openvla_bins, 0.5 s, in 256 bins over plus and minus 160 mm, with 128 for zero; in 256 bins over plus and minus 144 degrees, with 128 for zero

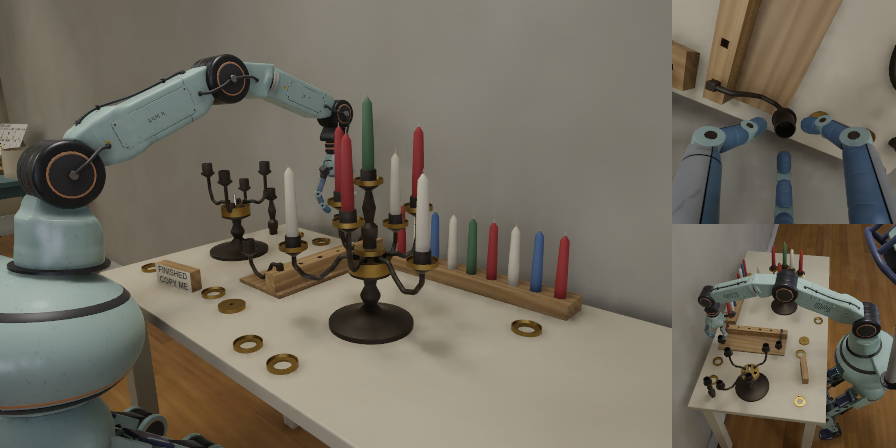R 8 -46 1414, 5 97 25, -62 -16 77, 45, tips 0 -31 146, 26 15 146, -27 15 146. Base. Camera 1172, -3 -96 -26

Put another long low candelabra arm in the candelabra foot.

129 148 134 126 129 126 81 128 128 128 128 128 128 128 128 128 128 128 128
